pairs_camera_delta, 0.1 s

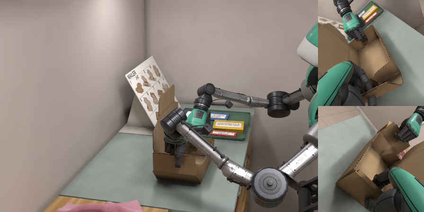R 140 151 1786, -19 94 29, -25 24 -94, 3, tips 16 41 122, 23 59 124, 6 59 123, -10 44 56, -22 42 51. L 67 194 1505, -4 94 33, -16 32 -93, 0, tips 17 -31 106, 21 -45 102, 7 -43 70, -10 -41 63, -21 -39 56. Base. Camera 736, -1 -95 -31

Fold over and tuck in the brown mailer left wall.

R: position x=+0 y=+10 z=+2 rotation rx=-0.2 ry=+0.2 rz=-0.8 grip=-3 thumb thumb_x=+4 thumb_y=+29 thumb_z=-15 index index_x=-2 index_y=-13 index_z=-5 middle middle_x=+0 middle_y=-12 middle_z=-6 ring ring_x=+0 ring_y=-1 ring_z=+1 little little_x=+1 little_y=+0 little_z=+1 | L: position x=+6 y=-22 z=+22 rotation rx=-6.5 ry=-0.5 rz=+0.9 thumb thumb_x=+3 thumb_y=-19 thumb_z=-10 index index_x=+3 index_y=+15 index_z=-9 middle middle_x=+0 middle_y=+0 middle_z=-3 ring ring_x=+0 ring_y=+0 ring_z=-2 little little_x=+0 little_y=+0 little_z=-1 | base forward=+0 left=+0 turn_left=+0.0
